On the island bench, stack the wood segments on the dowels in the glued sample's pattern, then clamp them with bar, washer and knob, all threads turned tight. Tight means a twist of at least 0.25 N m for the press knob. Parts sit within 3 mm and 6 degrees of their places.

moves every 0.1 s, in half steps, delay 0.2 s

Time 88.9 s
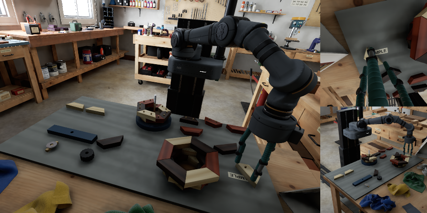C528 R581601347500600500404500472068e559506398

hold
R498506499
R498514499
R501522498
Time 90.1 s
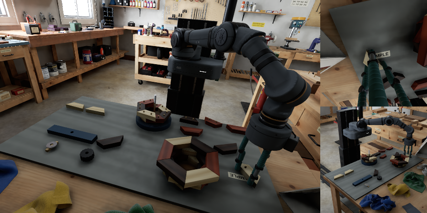C528 R581607347500600500404501472052e559510397

hold
R497498505500504500500e495500504
R490488513500508500500e486490510
R474468531500522500500e470464526
R457448554500538500500
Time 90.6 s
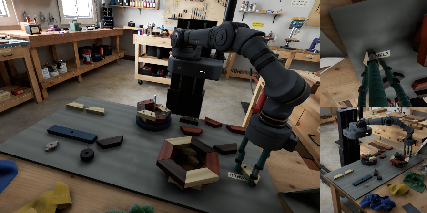C528 R581607347501600500404501473051e559510397

R440432578503554499500
R429424595503564499500
R423434601503570499500
R421452604504574500500
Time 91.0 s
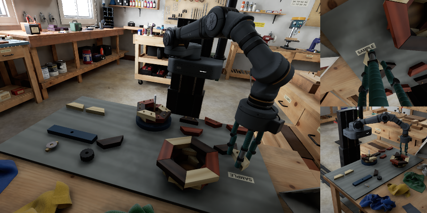C528 R572597358500600499400500500051e549497407

R421474604504574500500
R422490602504572500500
R421498604503572499500
R421500604503572499500e448470583
